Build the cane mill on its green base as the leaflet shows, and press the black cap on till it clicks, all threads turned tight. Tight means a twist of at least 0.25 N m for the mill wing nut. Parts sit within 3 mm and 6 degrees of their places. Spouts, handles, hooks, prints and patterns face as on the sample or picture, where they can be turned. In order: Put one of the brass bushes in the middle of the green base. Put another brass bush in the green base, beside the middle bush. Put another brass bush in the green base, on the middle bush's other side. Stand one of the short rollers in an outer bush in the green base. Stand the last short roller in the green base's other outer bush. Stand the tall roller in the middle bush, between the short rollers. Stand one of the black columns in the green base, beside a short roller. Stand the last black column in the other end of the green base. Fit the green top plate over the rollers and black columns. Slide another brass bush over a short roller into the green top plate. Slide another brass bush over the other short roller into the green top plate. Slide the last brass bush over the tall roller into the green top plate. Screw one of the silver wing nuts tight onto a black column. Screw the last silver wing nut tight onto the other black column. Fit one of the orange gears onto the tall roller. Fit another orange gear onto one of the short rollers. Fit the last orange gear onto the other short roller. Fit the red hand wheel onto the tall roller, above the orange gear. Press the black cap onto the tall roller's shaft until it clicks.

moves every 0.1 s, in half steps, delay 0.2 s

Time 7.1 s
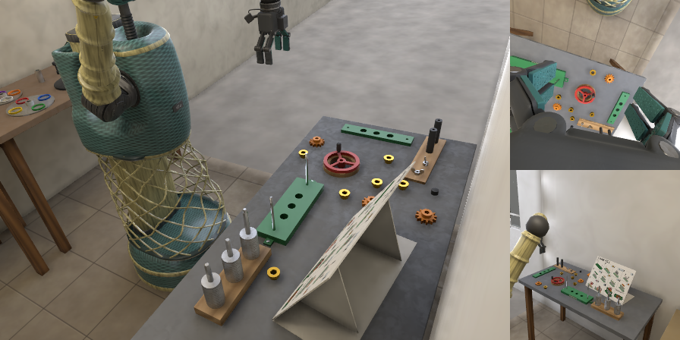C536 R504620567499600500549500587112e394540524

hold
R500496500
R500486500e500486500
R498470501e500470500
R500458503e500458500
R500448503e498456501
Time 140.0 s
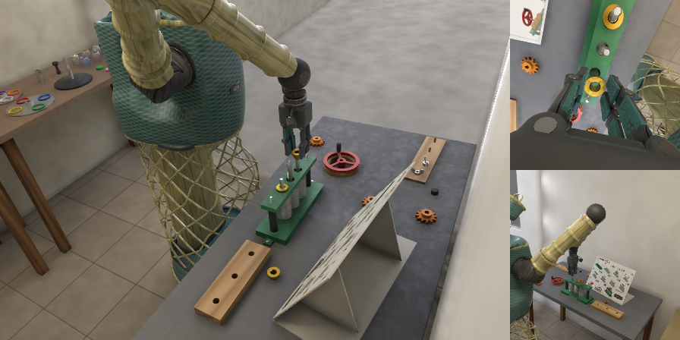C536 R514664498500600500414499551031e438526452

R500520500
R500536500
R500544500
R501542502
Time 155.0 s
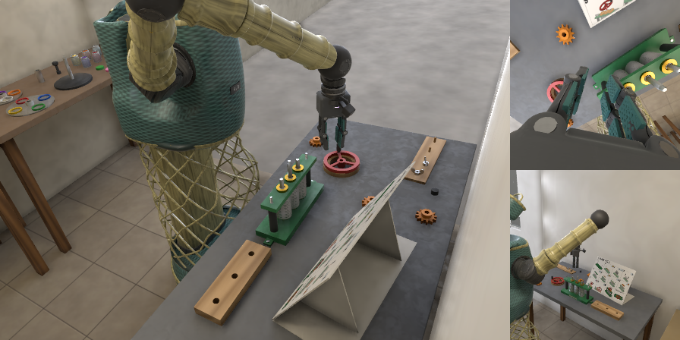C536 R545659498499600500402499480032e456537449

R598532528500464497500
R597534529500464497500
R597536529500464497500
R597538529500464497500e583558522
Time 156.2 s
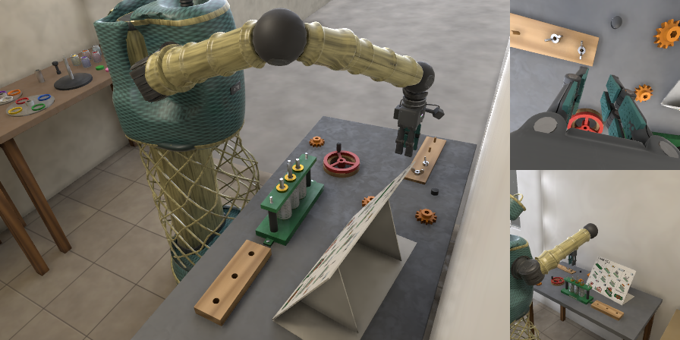C536 R606685516499600500445500416032e510574467

R532550507497488497500e528542518
R513528503497494497500e512520508
R503510500
hold
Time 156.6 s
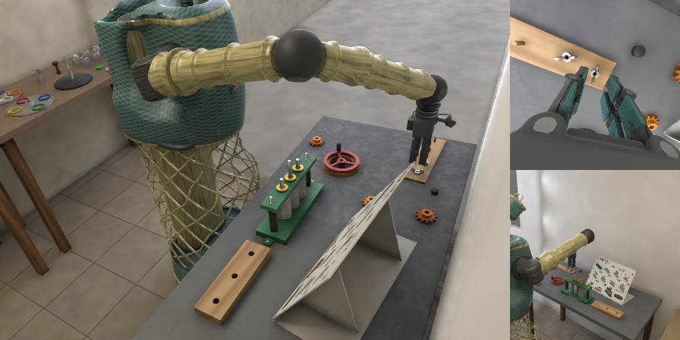C536 R614695519499600500454500411032e517584472

hold
hold
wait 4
R500516500
R502532499
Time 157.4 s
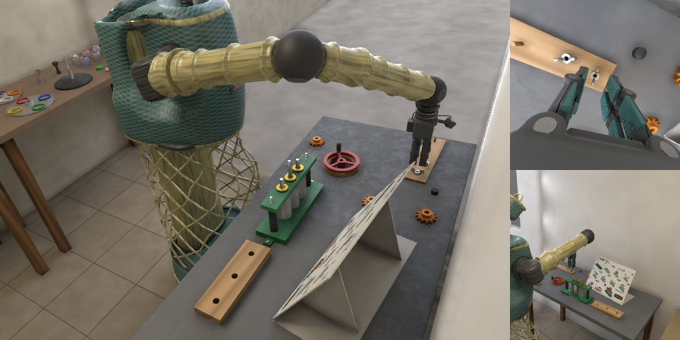C536 R614695519500600500454500411032e517584472

R503544500
R503542500
R500536500
R499526498
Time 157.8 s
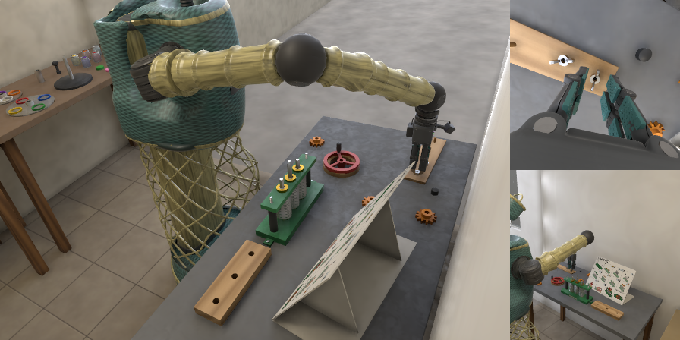C536 R614703519500600500454500411032e519589473

R500514500
hold
hold
R500498500500500500468
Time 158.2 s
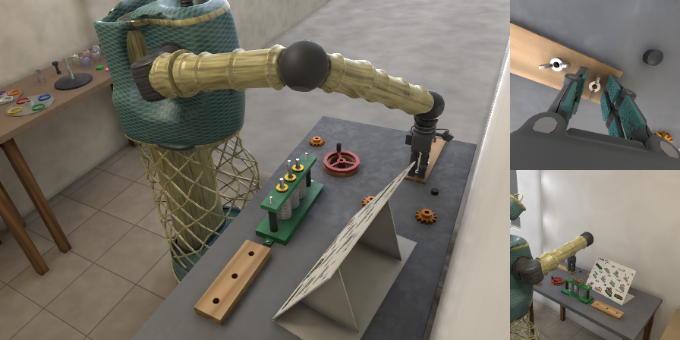C536 R614707518500600500454500411032e520591473

hold
hold
hold
hold
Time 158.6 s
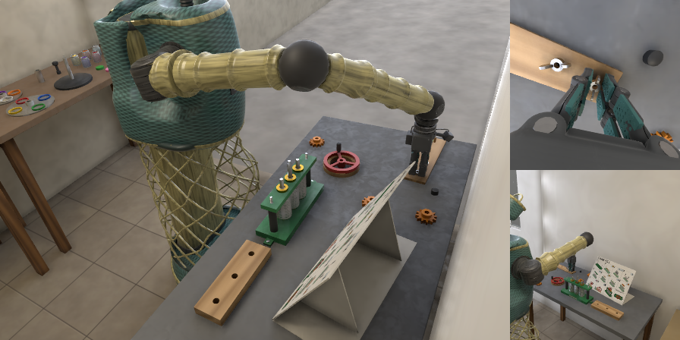C536 R614707518500600500454500411013e520591473

hold
R490480498500504500500e490490488
R477458491500508500500
R457440479500514500500
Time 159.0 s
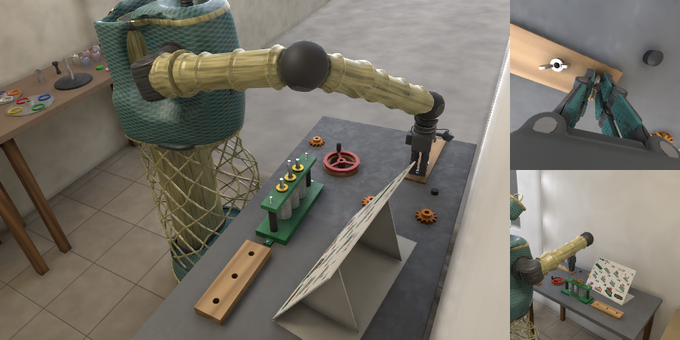C536 R614706518500600500453500412013e519590472

R435438471501522502500
R421440464501528502500
R416444461501530502500e430434449
R412448459501532502500e425438450
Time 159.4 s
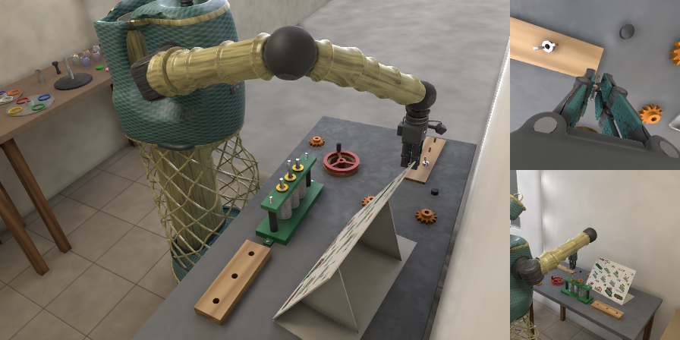C536 R601693513500600500441500419013e508576464

R412450459501532502500e425440456
R412452459500532503500e423444460
R409456458500532503500
R408458457500532503500
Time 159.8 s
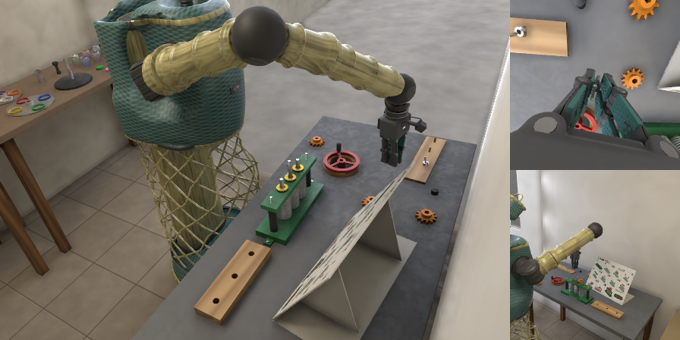C536 R582682504501600500424501435013e492562454

R408458457501532502500
R408460457501532502500e408456467
R406464455500534503500e406462468
R406466455500534503500e405464472
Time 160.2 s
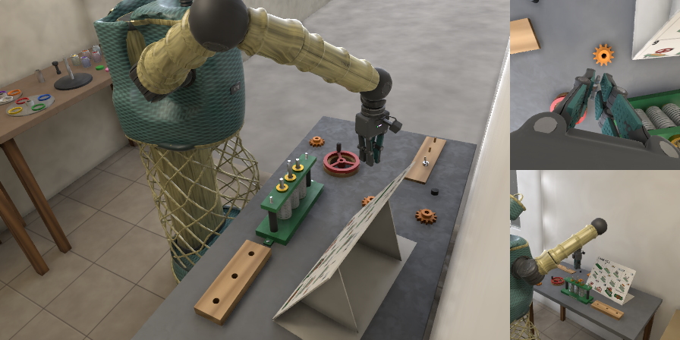C536 R563673495501600501411501455013e472551447

R405466457500534503500e402464475
R405468457500534503500e398470477
R405470457500534503500e395474480
R403474455500534503500e391480481
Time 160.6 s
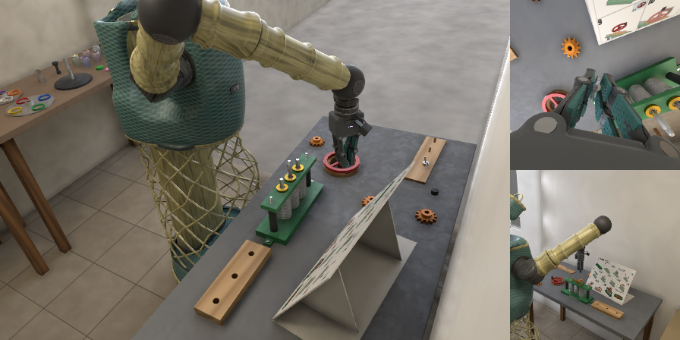C536 R543666485501600501402501479013e451544441

R402476454500534503500e389486482
R402480454500534503500e386492485
R402484454500534503500e383498487
R401492455498534501500e385506489
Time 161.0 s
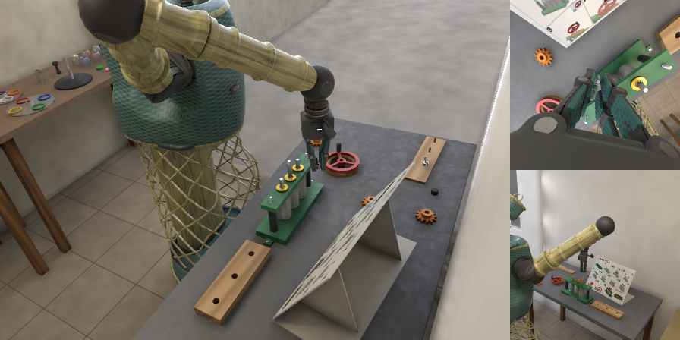C536 R522661476500600501400500504012e426541437

R401502455498536501500e386514490
R406520455500534503500e399524490
R416538461500530503500e417530488
R443550472500520503500e457526489
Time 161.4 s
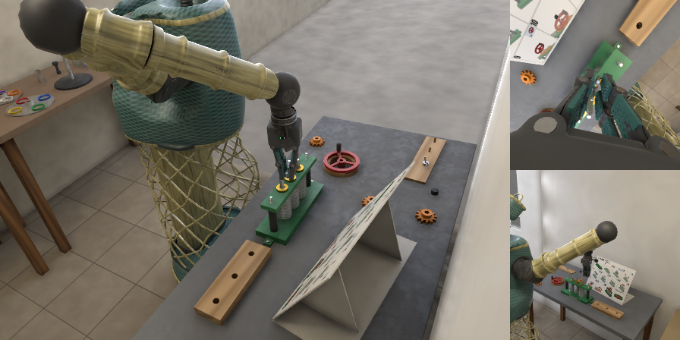C536 R501662466501600501404500529012e401545434

R470552486498512501500e494518489
R489534496e508510494
R497512500
hold
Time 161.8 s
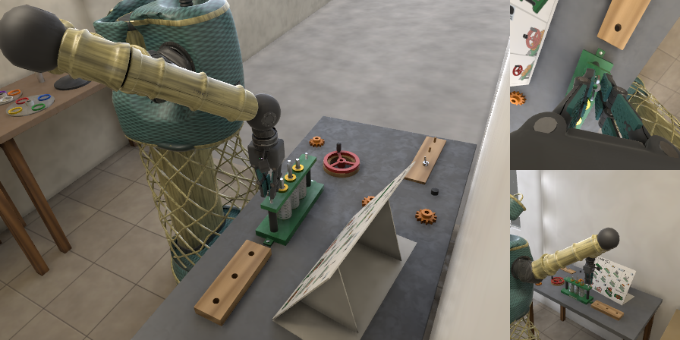C536 R493671463500600501408500538012e396549432

hold
R503502500
R503506500
R501510502
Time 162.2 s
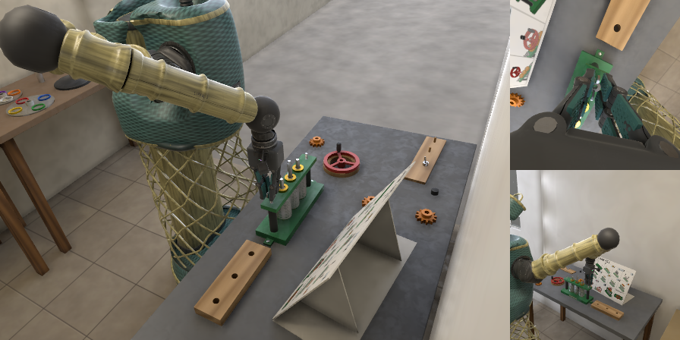C536 R493672462500600501408500538012e396549432

R501512502
R500510500
hold
hold
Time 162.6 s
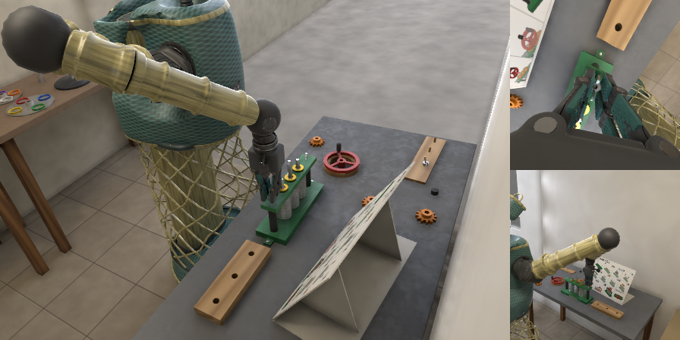C536 R493674462500600501408499539012e398550431

hold
R500510500
R500520500
R500518500
hold
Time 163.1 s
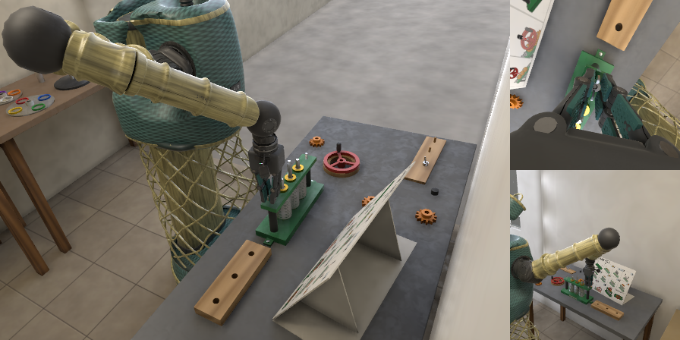C536 R493675463500600501408500538012e399550431

hold
R500506500
R500506500500508500500
R500506500500544500500e509492505
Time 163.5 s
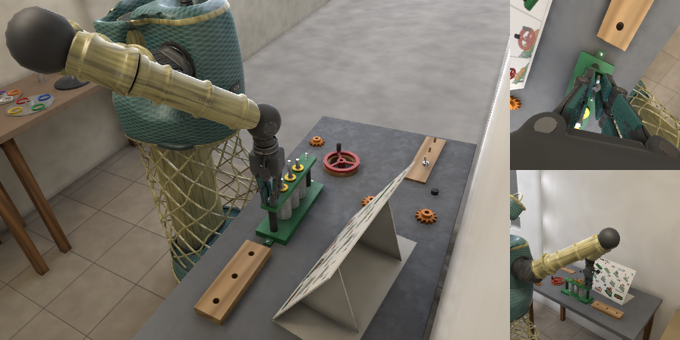C536 R493676463500600501408500538013e399550431

R500506500498584501500e517480512
R500506500500604500500
R500504500500610500500e526462522
R500504500501610502500
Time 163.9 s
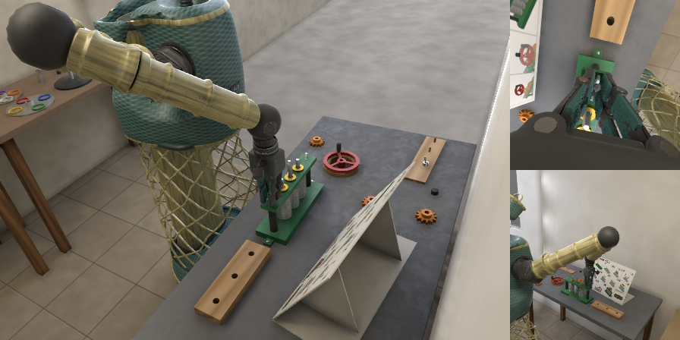C536 R493676463500600501431499572012e401546433

R499504498501610502500e532460526
R500504500498610501500e534460529
R499504498498610501500
R499504498500610500500e545452538
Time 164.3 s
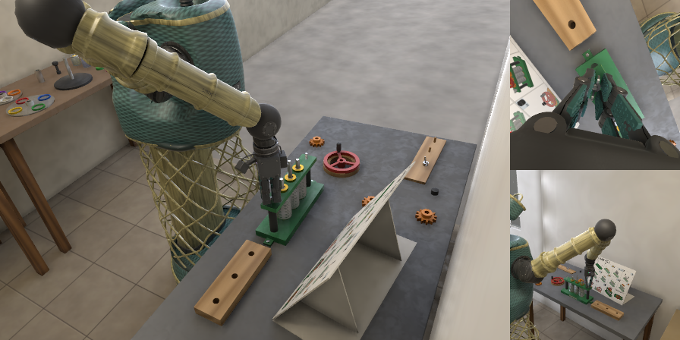C536 R493676463500600501504499600012e407537439

R500504500498610501500e549450540
R499504498500608503500
R499504498501608502500
R499504498498610501500e564448559
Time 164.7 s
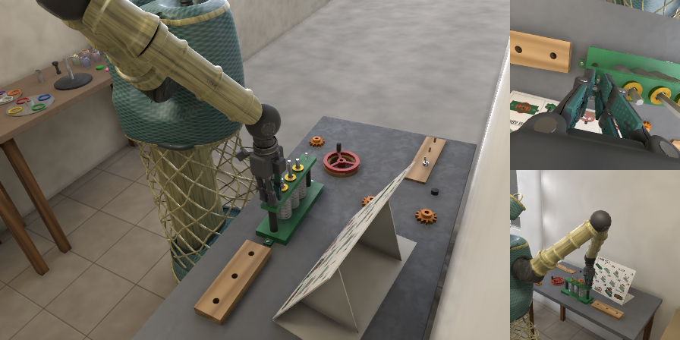C536 R493676463500600501575500566012e416527448

R500502500498610501500
R499502498498610501500e570452567
R499502498498610501500
R499502498498610501500
